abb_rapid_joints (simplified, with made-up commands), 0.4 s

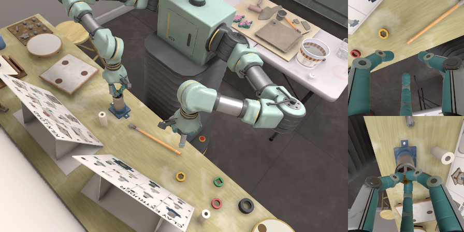R joints 109 21 -108 114 -104 88 -83, 418 -56 145, 0 0 -100, 83 -56 0, 8, tips 0 -13 146, 12 1 146, -6 9 146. L joints 109 62 -98 122 -115 114 -63, 400 300 194, 0 0 -100, 8 -100 0, 52, tips 0 34 147, 29 -17 147, -30 -17 147. Torso joints 367. Base. Camera 807 523 989, -46 -32 -83, -68 73 10
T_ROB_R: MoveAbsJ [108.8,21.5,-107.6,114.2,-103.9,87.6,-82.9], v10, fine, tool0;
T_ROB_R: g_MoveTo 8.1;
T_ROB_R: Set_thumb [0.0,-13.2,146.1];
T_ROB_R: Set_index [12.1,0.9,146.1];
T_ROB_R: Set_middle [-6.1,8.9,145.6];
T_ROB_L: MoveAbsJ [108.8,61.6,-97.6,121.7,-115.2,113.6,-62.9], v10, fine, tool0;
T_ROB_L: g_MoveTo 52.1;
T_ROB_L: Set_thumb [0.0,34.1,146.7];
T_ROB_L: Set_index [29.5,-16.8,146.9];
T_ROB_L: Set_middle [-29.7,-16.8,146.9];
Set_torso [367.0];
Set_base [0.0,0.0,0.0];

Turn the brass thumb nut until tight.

T_ROB_R: MoveAbsJ [108.7,21.5,-107.6,114.2,-103.9,87.6,-82.8], v10, fine, tool0;
T_ROB_R: g_MoveTo 14.0;
T_ROB_R: Set_thumb [0.0,-17.0,146.3];
T_ROB_R: Set_index [15.6,3.0,146.6];
T_ROB_R: Set_middle [-9.2,10.9,145.9];
T_ROB_L: g_MoveTo 52.0;
T_ROB_L: Set_thumb [0.0,33.5,146.6];
T_ROB_L: Set_index [29.6,-16.8,146.8];
T_ROB_L: Set_middle [-29.9,-16.7,146.9];
